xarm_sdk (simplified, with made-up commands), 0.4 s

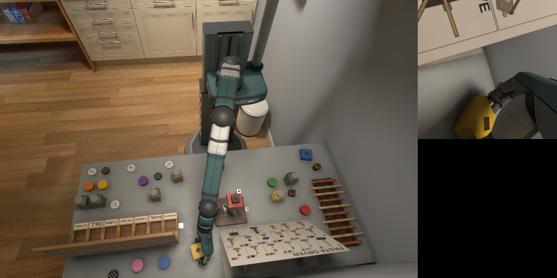R 809 -239 23, 14 -43 -89, 98 21 5, 57, tips 15 9 125, 21 82 126, 4 80 125. Base. Camera 888 -242 1115, -50 9 -86, 13 99 3
arm.set_servo_cartesian([809.1, -239.1, 23.4, 176.7, 26.7, 100.8])
arm.set_gripper_position(504)
arm.move_thumb(15.3, 8.9, 124.7)
arm.move_index(20.9, 81.8, 125.6)
arm.move_middle(3.7, 79.7, 125.3)
base.move(0.0, 0.0, 0.0)

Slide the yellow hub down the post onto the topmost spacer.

arm.set_gripper_position(354)
arm.move_thumb(15.4, 12.9, 124.7)
arm.move_index(20.9, 76.9, 125.6)
arm.move_middle(4.2, 77.4, 125.4)
